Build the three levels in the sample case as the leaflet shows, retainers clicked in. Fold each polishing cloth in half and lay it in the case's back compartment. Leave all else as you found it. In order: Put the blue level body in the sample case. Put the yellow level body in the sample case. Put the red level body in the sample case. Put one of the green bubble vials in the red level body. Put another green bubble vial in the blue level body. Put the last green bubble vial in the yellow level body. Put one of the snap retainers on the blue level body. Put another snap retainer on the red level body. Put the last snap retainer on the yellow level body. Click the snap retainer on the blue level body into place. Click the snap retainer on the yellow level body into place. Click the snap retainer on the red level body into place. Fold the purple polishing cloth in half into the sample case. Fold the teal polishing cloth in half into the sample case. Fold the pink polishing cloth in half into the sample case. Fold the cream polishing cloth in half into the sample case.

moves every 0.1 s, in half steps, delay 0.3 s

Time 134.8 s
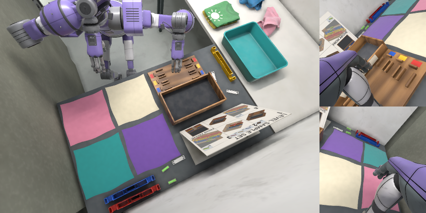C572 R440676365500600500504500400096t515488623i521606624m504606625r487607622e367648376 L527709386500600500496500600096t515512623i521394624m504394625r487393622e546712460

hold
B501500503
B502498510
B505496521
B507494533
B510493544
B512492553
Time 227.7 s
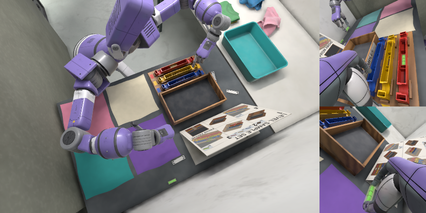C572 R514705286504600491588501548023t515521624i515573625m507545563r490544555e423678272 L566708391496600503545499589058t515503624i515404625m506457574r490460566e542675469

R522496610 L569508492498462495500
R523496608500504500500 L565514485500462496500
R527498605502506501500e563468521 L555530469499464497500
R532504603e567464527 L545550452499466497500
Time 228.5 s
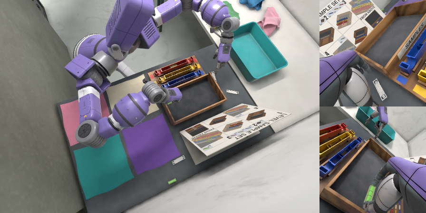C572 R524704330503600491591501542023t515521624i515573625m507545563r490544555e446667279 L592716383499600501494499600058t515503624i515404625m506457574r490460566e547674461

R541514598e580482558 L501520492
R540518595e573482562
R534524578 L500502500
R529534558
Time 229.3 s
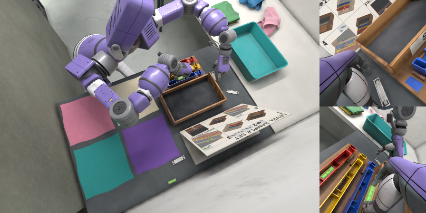C572 R539711365503600491591501542023t515521624i515573625m507545563r490544555e473664297 L595725377500600500487500599057t515503624i515404625m506457574r490460566e548675459

hold
hold
R500504500 L500502500500498500500
R500508500 L500506500
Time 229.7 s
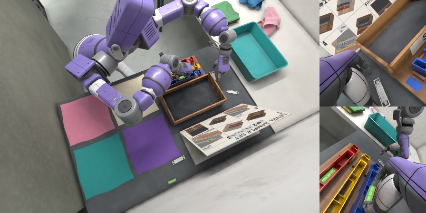C572 R541716367503600491591501542023t515521624i515573625m507545563r490544555e475666299 L594725377500600500487500599057t515503624i515404625m506457574r490460566e548675459

R500514500 L498512499498498499500
R501516498 L498516499
R501520498 L500516500
R500520500 L500518500
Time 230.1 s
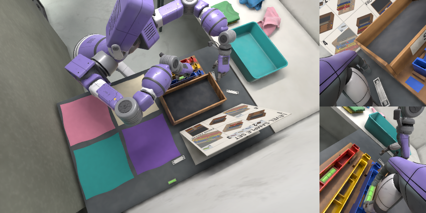C572 R541717367503600491591501542023t515521624i515573625m507545563r490544555e476667298 L594727377500600500486500599057t515503624i515404625m506457574r490460566e548676459

R500520500 L500516500
R500516500 L500514500
R500512500 L500510500
R500508500 L500508500
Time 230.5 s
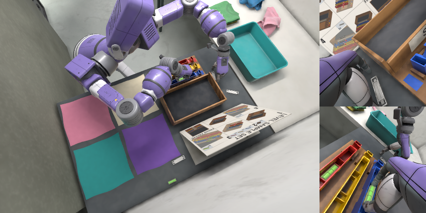C572 R541721367503600491591501542023t515521624i515573625m507545563r490544555e476669298 L594730377500600499486501599057t515503624i515404625m506457574r490460566e548677460

Rt500512498i502488498
hold
R500500500
hold
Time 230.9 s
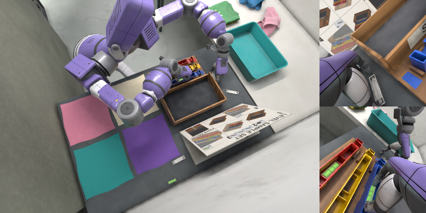C572 R541723367503600491591501542023t515521624i515573625m507545563r490544555e476670298 L594732377500600499486501599057t515503624i515404625m506457574r490460566e548677459

Lt500496500i500502500
R500502500t501510498i501490498 L498500499t500494500i500505500
Rt501509498i501491498 Lt500494500
R499504502 Lt500494500i500504500
Rt501508499i501492499 Lt500494500i500504500
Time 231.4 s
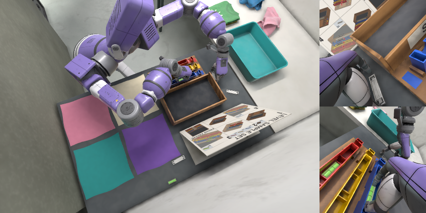C572 R541723367503600491591501542023t515521624i515573625m507545563r490544555e476670298 L594732377500600499486501599055t514501624i515405625m506457574r490460566e548677459

R500504500 Lt500494500i500505500
R500504500r500499501 L500502500t500495500
Lt501498500i501502500
Lt501494500i501506500m500500498r500499498
